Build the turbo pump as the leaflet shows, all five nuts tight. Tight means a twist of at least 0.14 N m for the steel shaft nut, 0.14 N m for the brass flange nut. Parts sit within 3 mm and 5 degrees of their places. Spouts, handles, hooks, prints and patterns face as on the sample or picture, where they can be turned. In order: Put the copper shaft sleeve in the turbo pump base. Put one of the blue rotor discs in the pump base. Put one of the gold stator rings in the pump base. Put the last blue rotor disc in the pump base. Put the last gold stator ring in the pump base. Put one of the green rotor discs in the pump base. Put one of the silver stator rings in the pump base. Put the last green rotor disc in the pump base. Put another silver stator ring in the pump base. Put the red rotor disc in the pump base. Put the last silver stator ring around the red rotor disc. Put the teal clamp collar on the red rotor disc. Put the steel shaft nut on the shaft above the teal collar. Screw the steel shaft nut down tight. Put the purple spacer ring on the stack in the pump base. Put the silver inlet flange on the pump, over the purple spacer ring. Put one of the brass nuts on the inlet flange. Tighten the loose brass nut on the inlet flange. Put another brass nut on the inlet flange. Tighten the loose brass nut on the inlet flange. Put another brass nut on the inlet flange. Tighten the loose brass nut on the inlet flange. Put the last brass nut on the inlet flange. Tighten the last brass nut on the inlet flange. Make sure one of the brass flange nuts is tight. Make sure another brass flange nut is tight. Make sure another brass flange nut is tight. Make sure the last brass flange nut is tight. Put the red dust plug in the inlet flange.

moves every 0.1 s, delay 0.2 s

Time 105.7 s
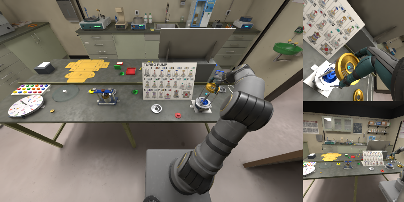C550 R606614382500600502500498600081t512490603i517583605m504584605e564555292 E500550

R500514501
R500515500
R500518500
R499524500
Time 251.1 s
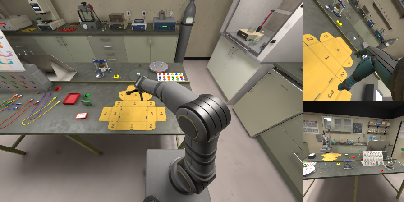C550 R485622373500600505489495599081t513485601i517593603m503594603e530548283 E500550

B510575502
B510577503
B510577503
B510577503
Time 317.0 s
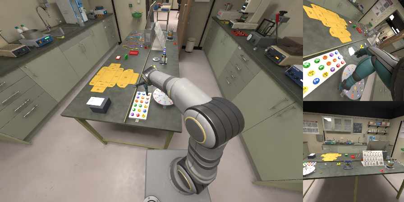C550 R493612376499600506484494599081t513485601i518594602m504594603e535546279 E500550

B501515481
B500509489
B500504496
B500504500
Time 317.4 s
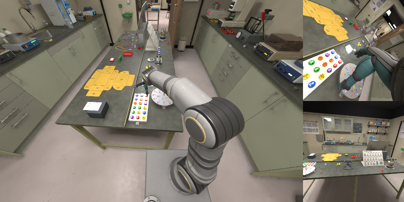C550 R493612376499600506484494599081t513485601i518594602m504594603e534546279 E500550

B500510500
B500518500
B500525500
B500531500
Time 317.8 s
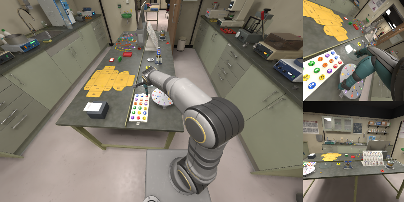C550 R493612376499600506484494599081t513485601i518594602m504594603e534546279 E500550

B500537500
B500543500
B500549500
B500555499
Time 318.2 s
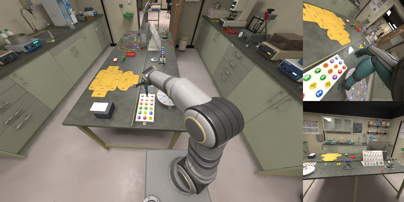C550 R493612376499600506484494599081t513485601i518594602m504594603e535546279 E500550

B500559499
B500564500
B500568500
B500571500
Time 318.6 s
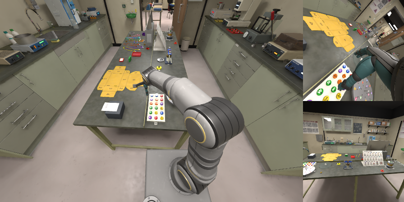C550 R493612376499600506484494599081t513485601i518594602m504594603e537546279 E500550

B500574500
B500576500
B500578500
B500579499
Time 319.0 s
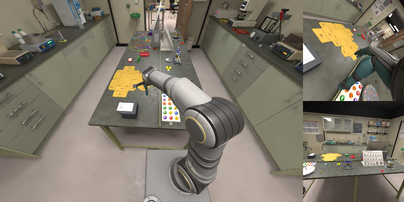C550 R493612376499600506484494599081t513485601i518594602m504594603e537546279 E500550

B500579499
B500579500
B500578500
B500577500
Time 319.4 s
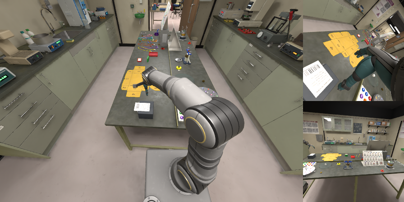C550 R493612376499600506484494599081t513485601i518594602m504594603e538546279 E500550

B500575499
B500573500
B500569500
B500565500
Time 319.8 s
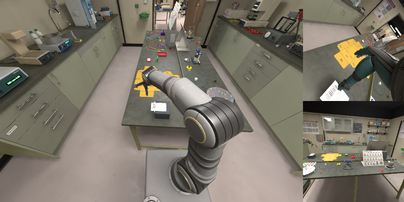C550 R493612376499600506484494599081t513485601i518594602m504594603e537546279 E500550

B500561500
B500557500
B500552500
B500546499
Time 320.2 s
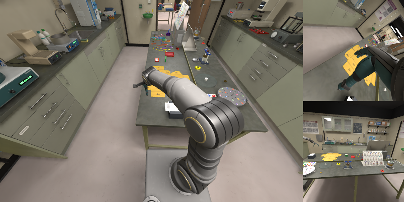C550 R493612376499600506484494599081t513485601i518594602m504594603e537546279 E500550

B500539500
B500533500
B500527500
B500520500
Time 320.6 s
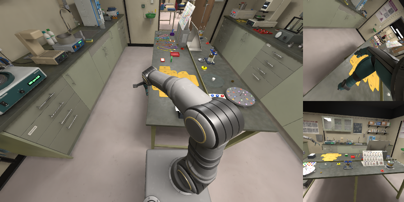C550 R493612376499600506484494599081t513485601i518594602m504594603e536546279 E500550

B500513500
B500507500
B500504497
B500506492
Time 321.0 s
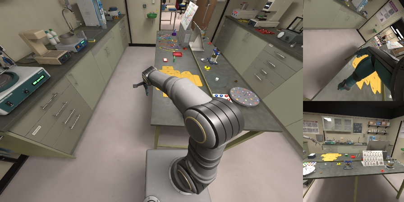C550 R493612376499600506484494599081t513485601i518594602m504594603e534546279 E500550

B500512484
B500519477
B501525470
B501530463
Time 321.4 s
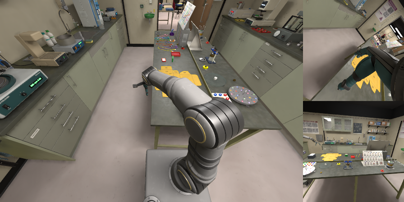C550 R493612376499600506484494599081t513485601i518594602m504594603e534546279 E500550

B502535456
B502540449
B502545443
B502550437
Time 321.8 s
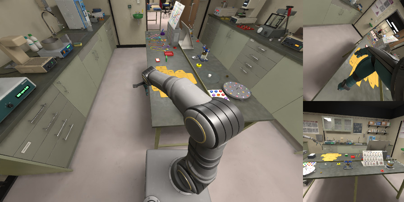C550 R493612376499600506484494599081t513485601i518594602m504594603e535546279 E500550

B503554432
B504558427
B505562423
B505565419
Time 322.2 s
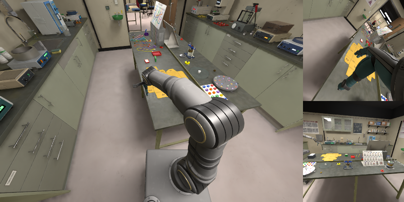C550 R493611376499600506484494599081t513485601i518594602m504594603e536546280 E500550

B505567416
B505569413
B506571411
B506572409
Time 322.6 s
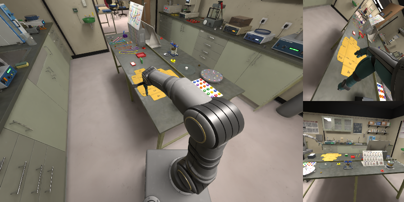C550 R493611376499600506484494599081t513485601i518594602m504594603e536546279 E500550

B506573408
B506573408
B506573409
B506572410
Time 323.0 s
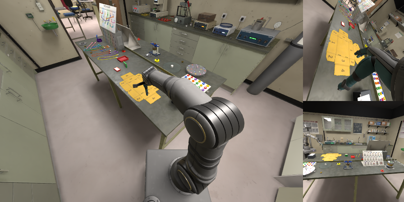C550 R493611376499600506484494599081t513485601i518594602m504594603e536546279 E500550

B506570411
B506568414
B505566417
B505564420
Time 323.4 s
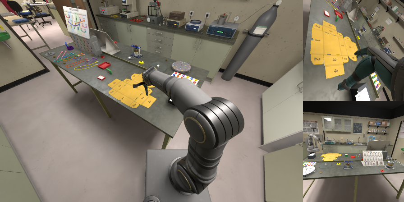C550 R493611376499600506484494599081t513485601i518594602m504594603e536546279 E500550

B504561423
B504558428
B503553433
B503549438
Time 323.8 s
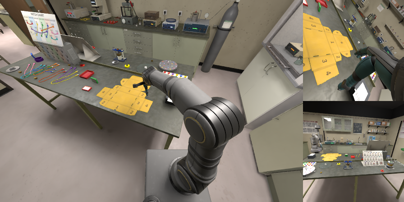C550 R493612376499600506484494599081t513485601i518594602m504594603e536546279 E500550

B502544444
B502540451
B501534457
B501529464
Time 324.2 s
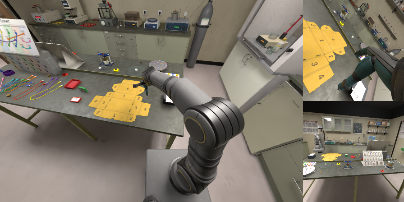C550 R493612376499600506484494599081t513485601i518594602m504594603e535546279 E500550

B501523471
B501517478
B500511485
B500506493
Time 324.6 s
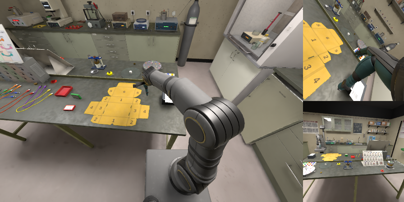C550 R493612376499600506484494599081t513485601i518594602m504594603e535546279 E500550

hold
hold
hold
hold
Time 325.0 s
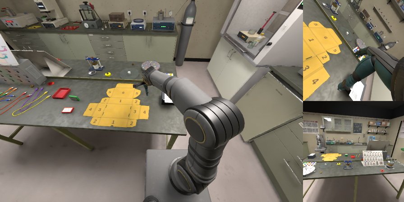C550 R493612376499600506484494599081t513485601i518594602m504594603e534546279 E500550

hold
B500502500
B501506500
B501511499
B502516499
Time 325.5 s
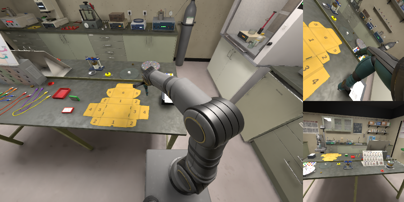C550 R493612376499600506484494599081t513485601i518594602m504594603e534546279 E500550

B502522499
B503527499
B503532499
B504536499
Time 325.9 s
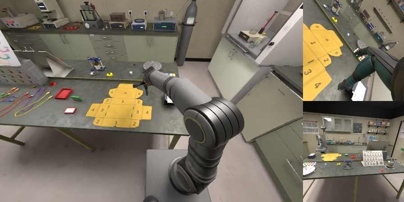C550 R493612376499600506484494599081t513485601i518594602m504594603e535546279 E500550

B505541499
B505545498
B505550498
B506554498
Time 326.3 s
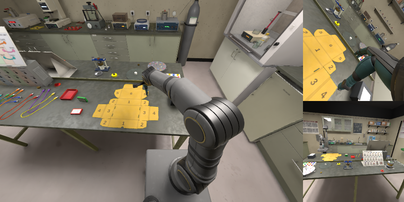C550 R493612376499600506484494599081t513485601i518594602m504594603e536546279 E500550

B507558498
B507561498
B507564498
B507567497
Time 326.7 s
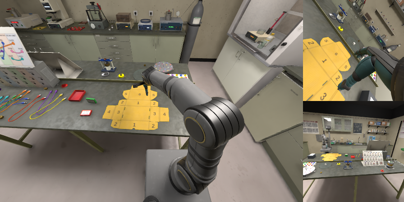C550 R493612376499600506484494599081t513485601i518594602m504594603e536546279 E500550

B508570497
B508573497
B508575497
B508577497
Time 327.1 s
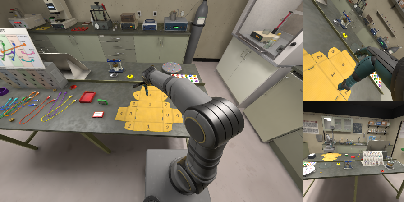C550 R493612376499600506484494599081t513485601i518594602m504594603e537546279 E500550

B509579497
B509580497
B509580497
B509580497
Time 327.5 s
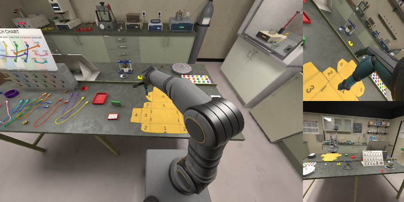C550 R493612376499600506484494599081t513485601i518594602m504594603e538546279 E500550

B509581497
B509581497
B509580497
B509579497
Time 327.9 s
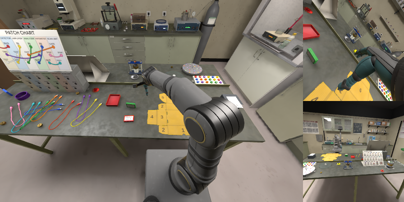C550 R493612376499600506484494599081t513485601i518594602m504594603e538546279 E500550

B509578497
B508576498
B508574498
B508572497
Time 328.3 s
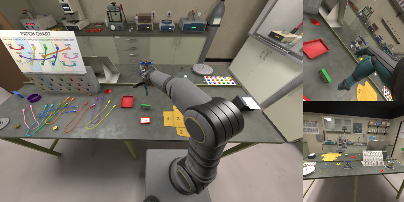C550 R493612376499600506484494599081t513485601i518594602m504594603e538546279 E500550

B508570497
B507567497
B507564498
B507560498
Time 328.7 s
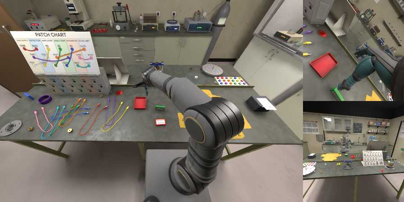C550 R493612376499600506484494599081t513485601i518594602m504594603e537546279 E500550

B506556498
B506552498
B505549498
B505544498
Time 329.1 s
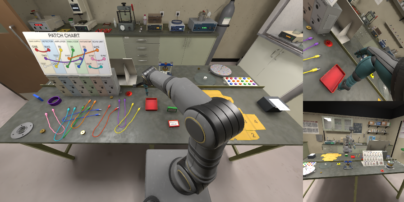C550 R493612376499600506484494599081t513485601i518594602m504594603e537546279 E500550

B504540498
B504535499
B503530499
B503525499
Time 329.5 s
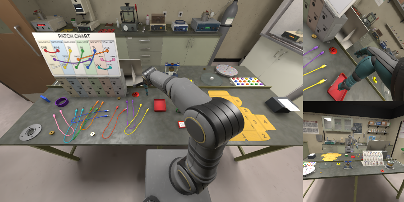C550 R493612376499600506484494599081t513485601i518594602m504594603e536546279 E500550

B502520499
B502515500
B501509500
hold
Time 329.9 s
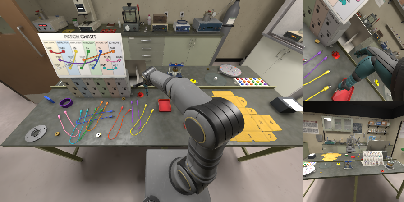C550 R493612376499600506484494599081t513485601i518594602m504594603e535546279 E500550

hold
hold
hold
hold
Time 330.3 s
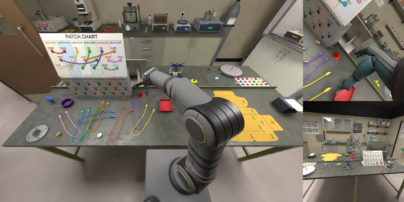C550 R493612376499600506484494599081t513485601i518594602m504594603e534546279 E500550

R498507509t500505503i500493503m500494502
R494516518500499500500t499510504i500488504m500488502
R489528531500498500500t500512503i500487503m500487501
R486535539500497500500t500511502i500491501m500489500
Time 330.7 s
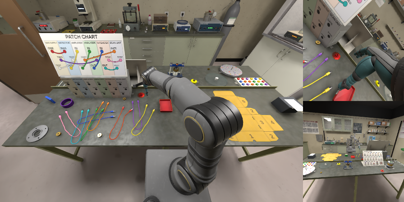C550 R493613377499600506484494599081t513487602i518591603m504591604e533547280 E500550

R484540545500496500500i500490500m500488500
R483542547500496500500t500502500i500489500m500488500
R483542547t500502500i500489500m500488500
R483542547501497501500t500507500i500490500m500495500
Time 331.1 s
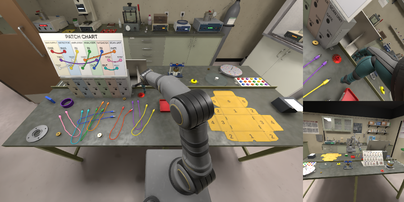C550 R488624389499600505481495598064t513499605i518576606m504575605e528552292 E500550

R483542547501497501500t500511500i500496500m500495500
R483542546501496501500t500511500i500497500
R485541540t500510500
R489538533500497500500t500502500i500495499m500498500
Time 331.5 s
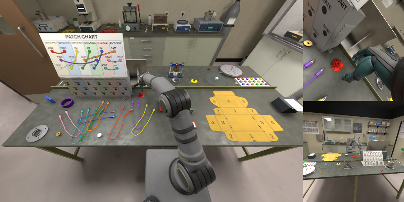C550 R482638405499600505477495597046t513507605i518566606m504566605e522565308 E500550

R493534521t499500500i500499500m500499500
R497529512t500502500i500499500
R499519505t500511498i500495499m500497499
Rt500502500i500501500m500501500
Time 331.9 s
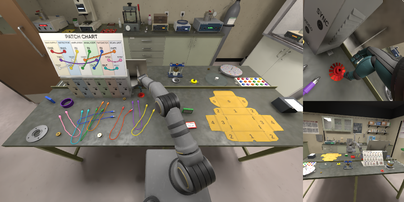C550 R478651415499600504474496596039t513512605i518563605m504564605e519582319 E500550

Rm500501500
hold
Rt500499500
hold
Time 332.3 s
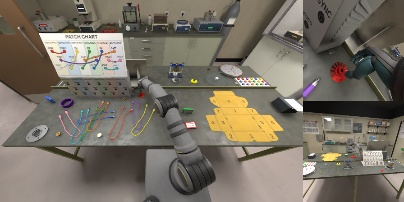C550 R477654415499600505474495596036t513515605i518564605m504564605e518586320 E500550

hold
R501508499
R500517499
R500525499
R500527499501500501500
R501522499
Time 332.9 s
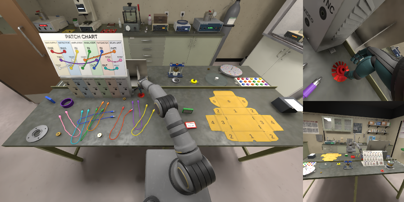C550 R477657415499600505474495596036t513515605i518564605m504564605e518587320 E500550

R501518499
hold
hold
R501501500
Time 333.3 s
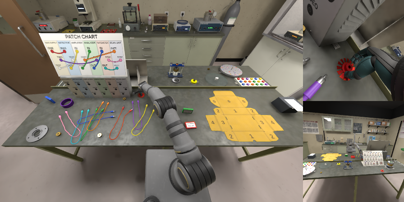C550 R477665415498600506474494596036t513515605i518564605m504564605e517590321 E500550

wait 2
Rt500505500i500494500m500495500
Ri500490500m500490500
Rt500505500i500495500m500493500
Rt500505500i500495500m500495500
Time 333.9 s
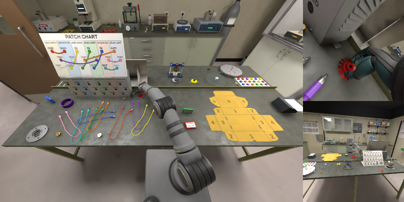C550 R477665415498600506474494596035t513516605i518563605m504563605e517591321 E500550

Ri500499500m500497500
Rt500504500
Rt500502499i500497499m499500500
Rt500505498i500494498m500499499
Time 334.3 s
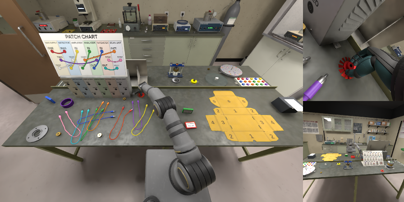C550 R477665415498600506474494596022t513521605i518556606m504555605e517591321 E500550

Rt501509497i500492498m500498499
hold
Rt501509498
Rm500498499
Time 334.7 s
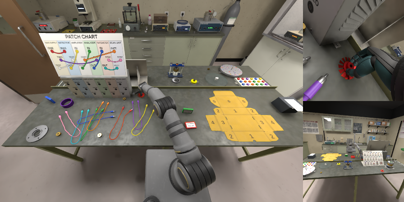C550 R477666415498600506474494596018t513524604i518554605m503554604e517591321 E500550

Ri499493498
Rm500497499
hold
hold
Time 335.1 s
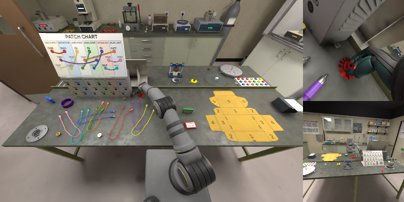C550 R477666415498600506474494596017t513524604i518554605m503553604e517591321 E500550

R501485499t500506499i500494499m500499500
R505471498
R520460492
R538459485t501506499
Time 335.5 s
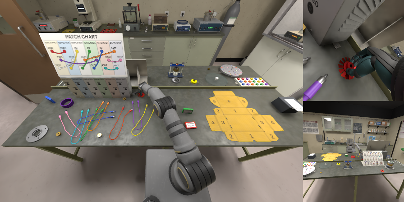C550 R477664415498600506474494596017t513524604i518554605m503553604e517590321 E500550

R554464478
R562469474t501508498
R565474472t501509498i500494498
R566477472t501510497i500493497m500498499
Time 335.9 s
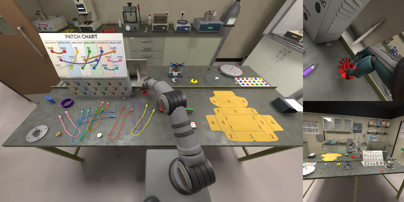C550 R489651410498600506474493596017t513523604i518554606m503553605e524576317 E500550

R567479472
R568483472499501499500t501511497i499492498m500497499
R569488472499502499500
R569492471499504499500
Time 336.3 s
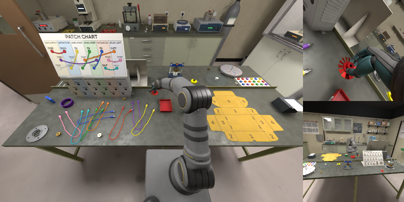C550 R510644401498600506474493596017t513524604i518554605m503553604e538562309 E500550

R569492471499510500500
R569490471499516500500
R567487472499521500500
R567484473500524500500
